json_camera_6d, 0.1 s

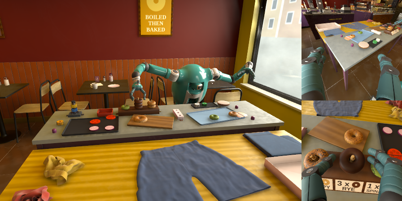R -100 -18 1644, 14 86 -48, -96 0 -27, 79, tips 0 -48 146, 12 47 147, -12 48 147. L 944 -245 1983, -47 58 -67, -87 -17 46, 126, tips 0 75 145, 12 -74 147, -12 -74 147. Base. Camera 1514, 0 -94 -33
{"right": {"position": [-0.100, -0.018, 1.644], "rotation": [0.239, -0.503, -0.831, -0.962, -0.004, -0.275], "gripper": 0.079, "thumb": [0.000, -0.048, 0.146], "index": [0.012, 0.047, 0.147], "middle": [-0.012, 0.048, 0.147]}, "left": {"position": [0.944, -0.245, 1.983], "rotation": [-0.157, -0.800, -0.579, -0.869, -0.167, 0.465], "gripper": 0.126, "thumb": [0.000, 0.075, 0.145], "index": [0.012, -0.074, 0.147], "middle": [-0.012, -0.074, 0.147]}, "base": [0.000, 0.000, 0.000]}

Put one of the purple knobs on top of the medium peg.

{"right": {"position": [-0.100, -0.044, 1.635], "rotation": [0.240, -0.501, -0.831, -0.961, -0.004, -0.275], "gripper": 0.079, "thumb": [0.000, -0.049, 0.146], "index": [0.012, 0.048, 0.147], "middle": [-0.012, 0.049, 0.147]}, "left": {"position": [0.944, -0.245, 1.983], "rotation": [-0.157, -0.800, -0.579, -0.869, -0.167, 0.465], "gripper": 0.126, "thumb": [0.000, 0.075, 0.145], "index": [0.012, -0.074, 0.147], "middle": [-0.012, -0.074, 0.147]}, "base": [0.000, 0.000, 0.000]}
